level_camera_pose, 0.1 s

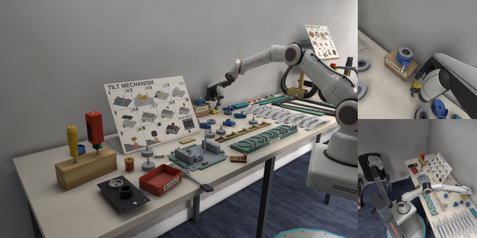R 218 421 1557, -11 99 -13, -78 0 63, 18, tips 21 39 177, 22 94 178, 9 62 105, -14 57 94, -30 56 84. Base. Camera 476, 0 31 95, 100 -1 0
R555605639489599487422500563018t500500500i500500500m500500500r500500500l500500500 B500500500

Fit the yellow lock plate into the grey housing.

R554605641492599493430500572018i499500500
